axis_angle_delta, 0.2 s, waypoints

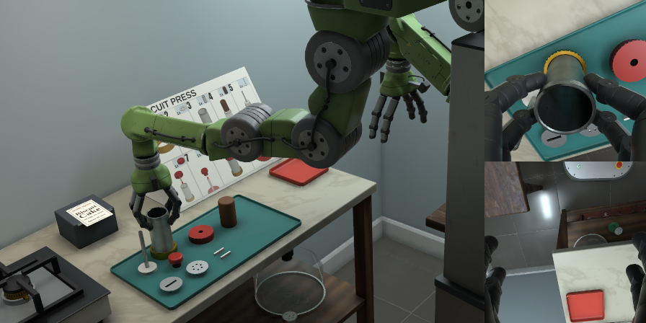R 323 -216 220, 0 0 -100, 0 100 0, 126, tips 18 -74 147, 18 74 147, -18 74 147, -18 -74 147. L 582 354 101, 0 0 -100, -31 -95 0, 34, tips 19 24 145, 18 -25 146, -18 -25 146, -18 25 146. Base. Camera -708 996 947, 73 -51 -45, -61 -78 -10

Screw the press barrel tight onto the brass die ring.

right position: 0.1 0.0 0.0
left position: -0.1 0.0 0.2; rotation: 0.05 0.22 0.97 0.5; gripper: 3.9; thumb: 0.0 0.3 0.0; index: 0.0 -0.3 0.0; middle: 0.0 -0.3 0.0; ring: 0.0 0.3 0.0
base: 0.0 -0.1 0.0
